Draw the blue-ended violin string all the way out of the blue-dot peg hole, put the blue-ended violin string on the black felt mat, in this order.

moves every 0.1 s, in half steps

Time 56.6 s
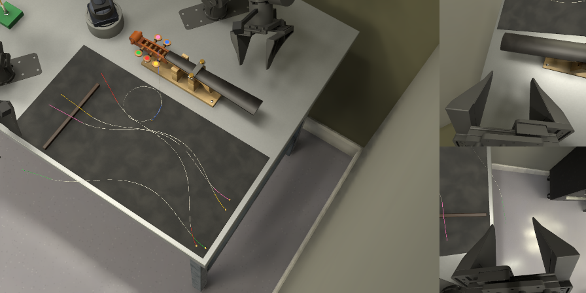C567 R388793372530583453457467416075 L532794429513577438420545539075

L500500500500500500460
L490494492504512491460
L474486479510534480460
L459476468516554465478
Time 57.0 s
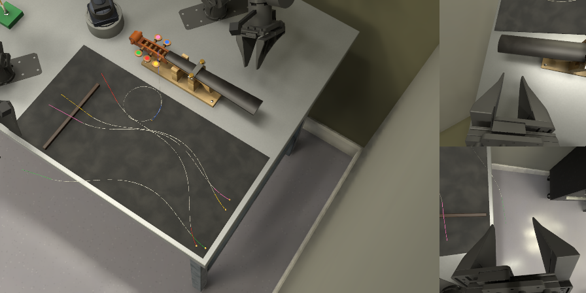C567 R388793372530583453457467416075 L529794427510578438424546546028

L449464460518570455500
L443458464519576447500
L437464475520580445500
L429472489522580446500
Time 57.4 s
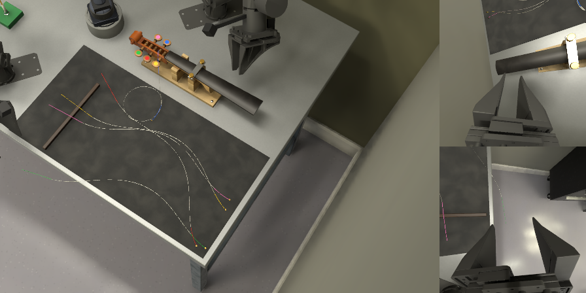C567 R388793372530583453457467416075 L519787420505580440458556571028

L429476499524582447500
L427482510524582447500
L431488517521584448500
L431492526521584448500
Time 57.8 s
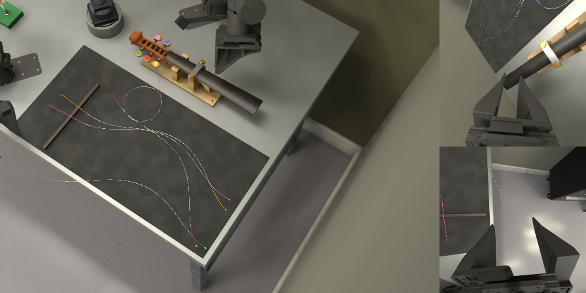C567 R388793372530583453457467416075 L506783418500583444503556583028

L434494536518586449500
L435496545518588451500
L434498551515588452500
L436500556514590454500
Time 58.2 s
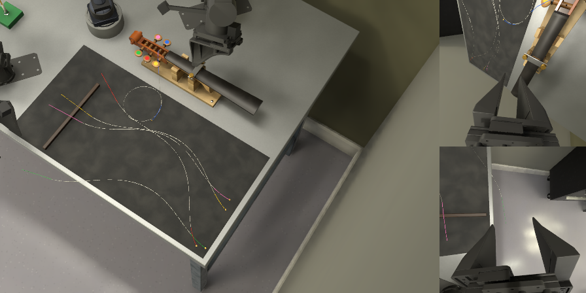C567 R388793372530583453457467416075 L496782422496586449543547577028

L439502560512590455500
L444504559509590456500
L445506557506590457500
L445510556506592459500
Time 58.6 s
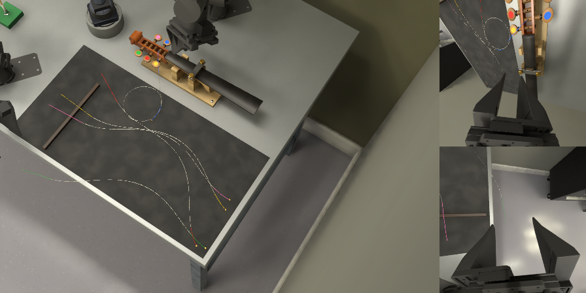C567 R388793372530583453457467416075 L483783431490589457583532546028

L446514554503592460500
L449524546502582464500
L452534539501570470500
L464542524500548478500
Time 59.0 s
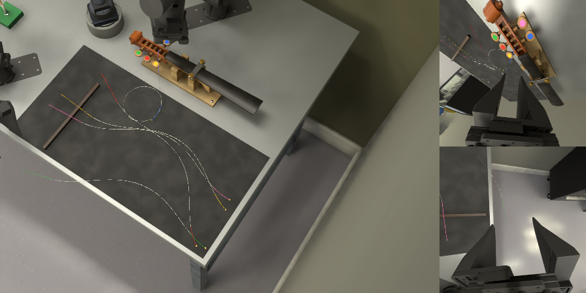C567 R388793372530583453457467416075 L474785438487592462597519512028

L480548511500528485500
L495546502
L500534494
L500520489
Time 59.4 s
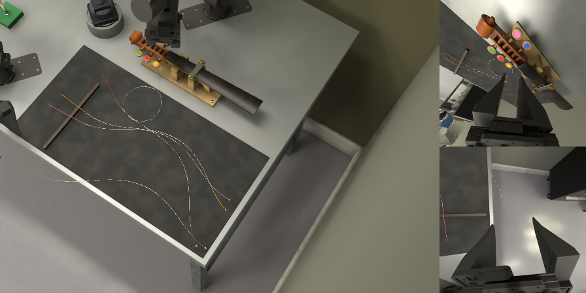C567 R388793372530583453457467416075 L472791441487593465599514501028

hold
hold
L501512496
hold
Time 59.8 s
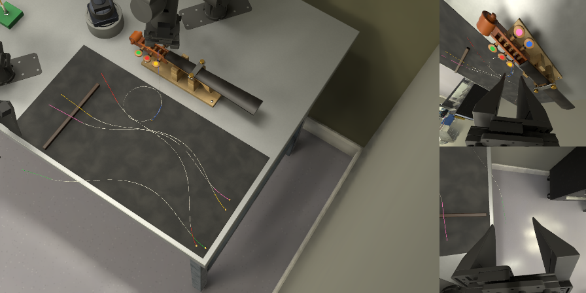C567 R388793372530583453457467416075 L471791440487592463599515501028

L503512499500502496500
L493514480494502500500
L477518450487502506500
L474532440
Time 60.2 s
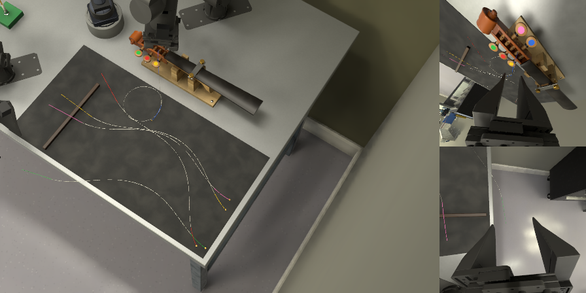C567 R388793372530583453457467416075 L470792437486591462599515501028

L482550448493502501500
L494556467499502497500
L504554489504502495500
L506542500507502494500
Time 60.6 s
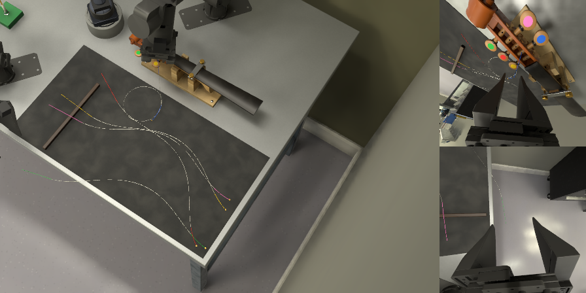C567 R388793372530583453457467416075 L469798433487591461599515501028

L506532502
hold
hold
L503514499
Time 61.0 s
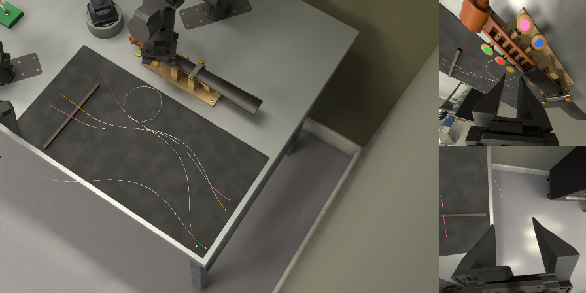C567 R388793372530583453457467416075 L469801433488592463599513500028

hold
L503512499501502498472
hold
L504514501
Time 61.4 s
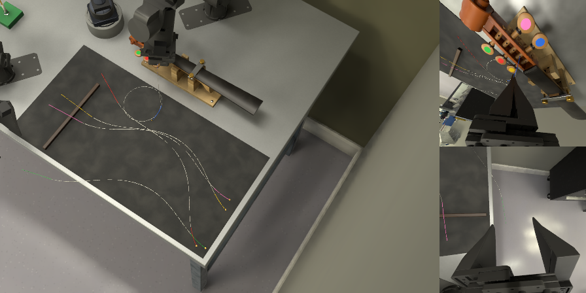C567 R388793372530583453457467416075 L469801433487592462599514500000

hold
hold
L509508506506500496500
L514500512509500495500
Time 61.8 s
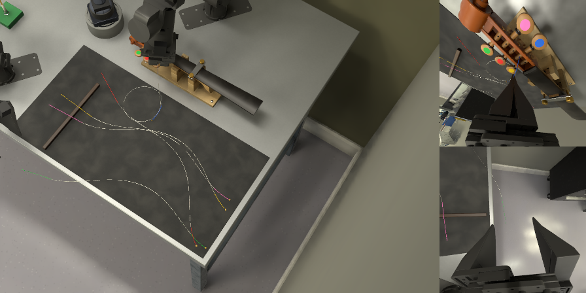C567 R388793372530583453457467416075 L469801433488592462599514500000

L518492520512500492500
L520482525513500490500
L516466519512502492500
L511452511
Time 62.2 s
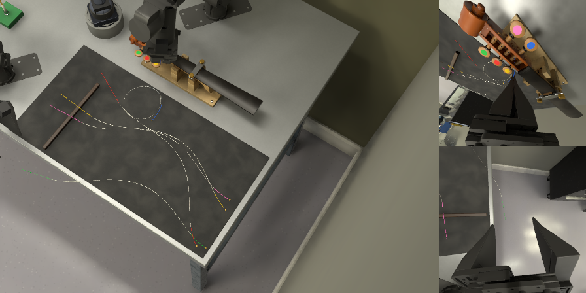C567 R388793372530583453457467416075 L471799436490594467599511501000

L504442495501502498500
L497438481494502504500
L494446478491500505500
L494462483
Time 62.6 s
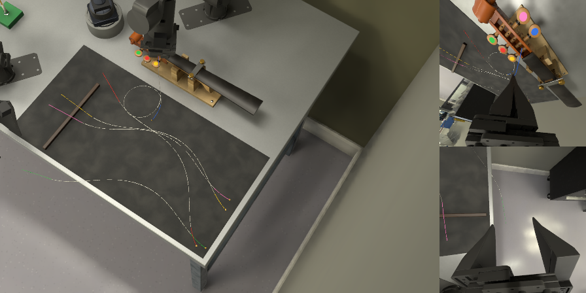C567 R388793372530583453457467416075 L471792434489593464599512500000

hold
hold
hold
hold
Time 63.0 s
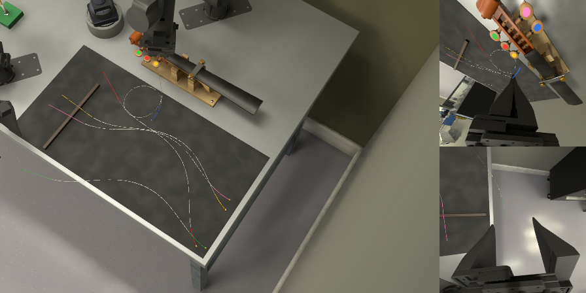C567 R388793372530583453457467416075 L470790433488592463599513500000

hold
hold
hold
hold
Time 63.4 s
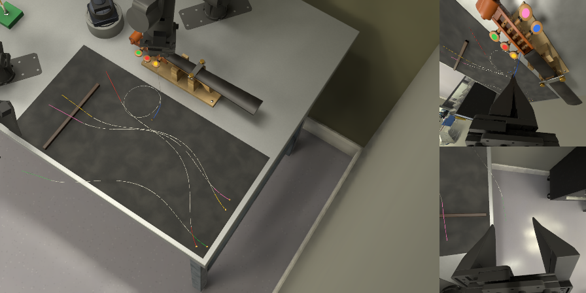C567 R388793372530583453457467416075 L470790433489592463599513500000

hold
hold
hold
hold
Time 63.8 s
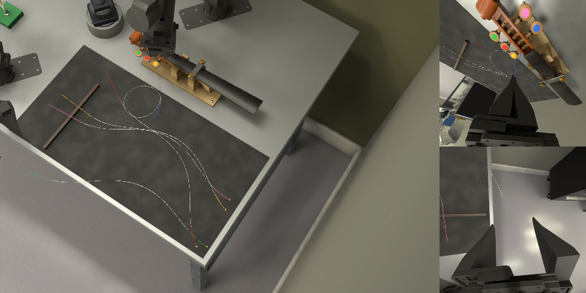C567 R388793372530583453457467416075 L470790433489592463599513500000

L503494486500516496500
L508494475497532490500
L511494461496546488500
L512496453495556485500
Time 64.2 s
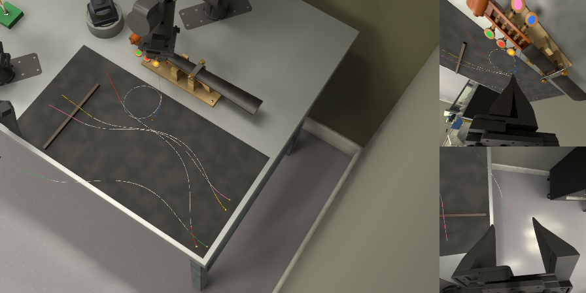C567 R388793372530583453457467416075 L472790430489593464599508490000

L511496451493562484500
L508496447491566485500
L506498448488566487500
L503500445488566487500
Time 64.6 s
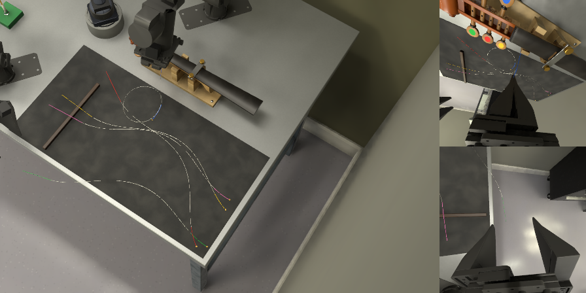C567 R388793372530583453457467416075 L474790425487593466593500464000

L501502444488566487500
L498504441488566487500
L499506439486568486500
L498506441486566488500
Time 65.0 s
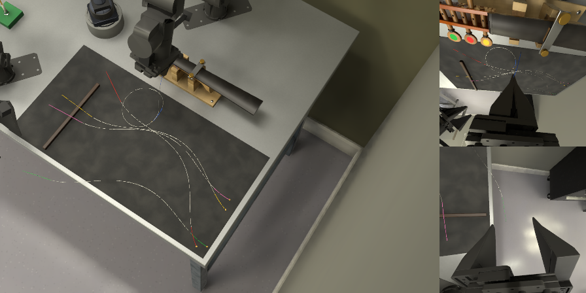C567 R388793372530583453457467416075 L475792419484593467580492440000

L496508440486566488500
L492510441486566488500
L488512439486566488500
L485516440483566489500
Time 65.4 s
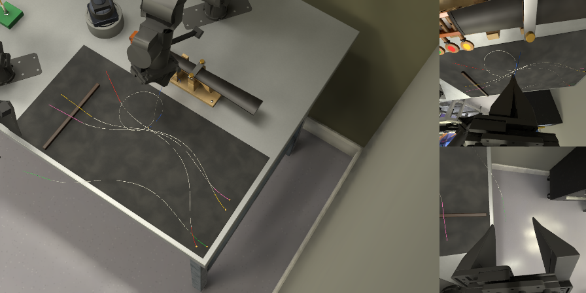C567 R388793372530583453457467416075 L475795413482593469559485421000

L485518442483566489500
L486520445483566489500
L484526448483566489500
L486532454484566487500
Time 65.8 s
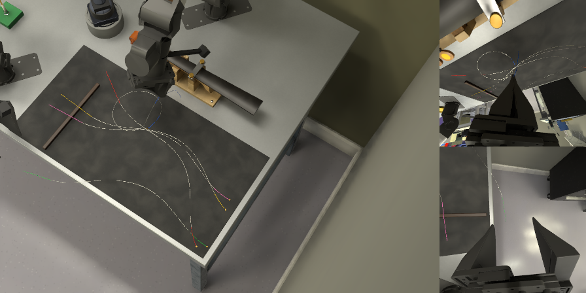C567 R388793372530583453457467416075 L473797407478592468534476409000

L489538457484564487500
L492546462486564486500
L492552467487564484500
L491552468486564486500
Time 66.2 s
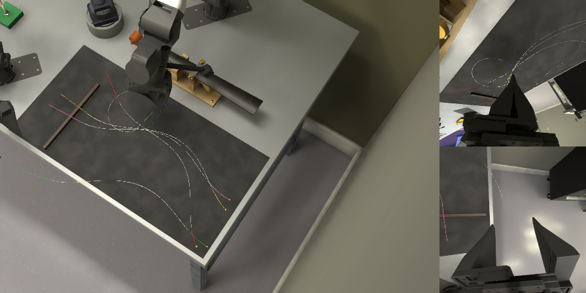C567 R388793372530583453457467416075 L473802402476592468506469405000

L489550470484564485500
L488550471484564487500
L486550471485558490500
L487552473488548493500
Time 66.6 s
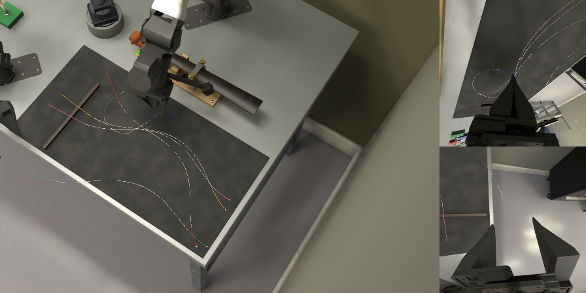C567 R388793372530583453457467416075 L472808399473592470479464409000

L490542477491534494500
hold
hold
hold
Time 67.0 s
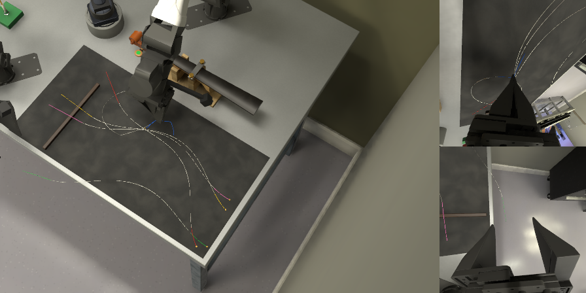C567 R388793372530583453457467416075 L471811397472591469469461413000

hold
hold
L499514502
L499514502502502501540
L499514502502502501540
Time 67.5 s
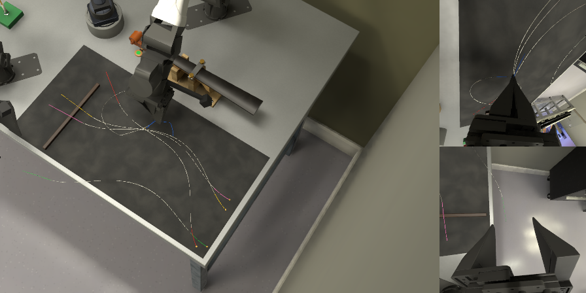C567 R388793372530583453457467416075 L470811396472591469468461414005

L499514502502502501540
hold
hold
hold
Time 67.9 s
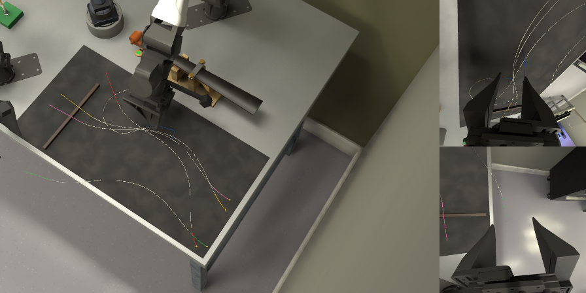C567 R388793372530583453457467416075 L470811396472591469469460414045

L503504508
L509484515
L518454525
L529420535
L534386548
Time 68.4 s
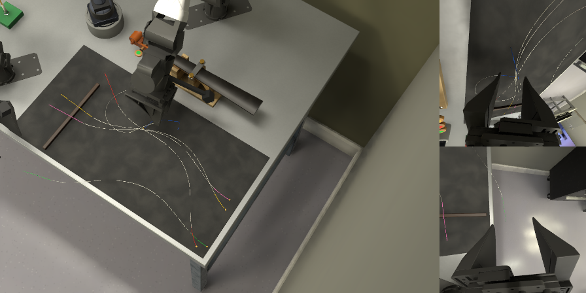C567 R388793372530583453457467416075 L473807399472591470468462413045

L534368561
L531368577
L531384599
L530408607
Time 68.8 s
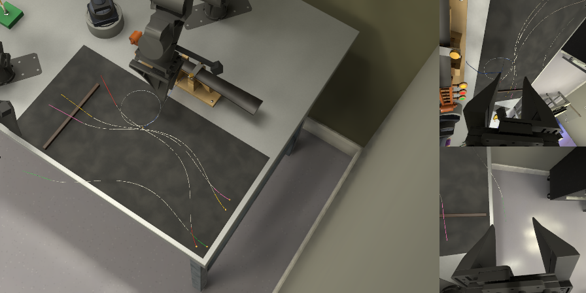C567 R388793372530583453457467416075 L477787407470589466469457415045

L526430601
L517450582
hold
L508482533
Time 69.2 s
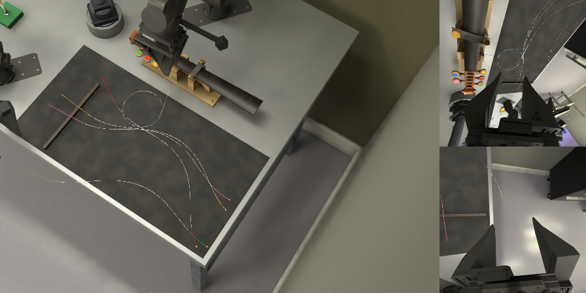C567 R388793372530583453457467416075 L479781418471591469467460414045

hold
hold
L500500504505472504487
L499510502510446506500
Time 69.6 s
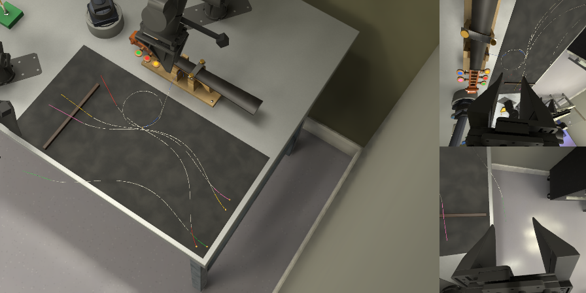C567 R388793372530583453457467416075 L480781420472592471470463412032

L497522501516422509500
L497534497517406511500
L499536493514396512500
L499532493510390513500
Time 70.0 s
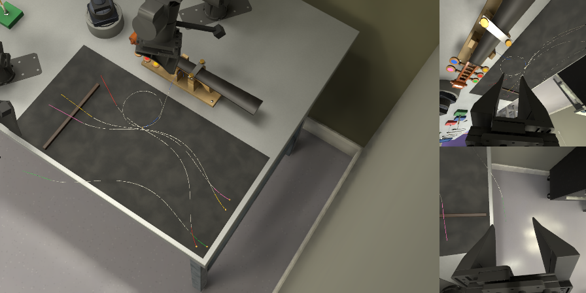C567 R388793372530583453457467416075 L480787421480594472506472404032

L497532492507388514500
L496532494505386515500
L494534493503386514500
L495536491500386515500
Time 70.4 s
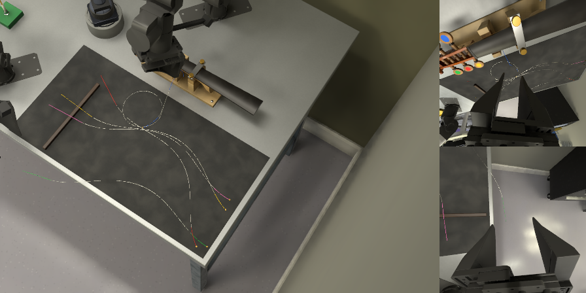C567 R388793372530583453457467416075 L480792421490595469552478417032

L493544491498396514500
L493552491497408512500
L495564491496432509500
L496572494
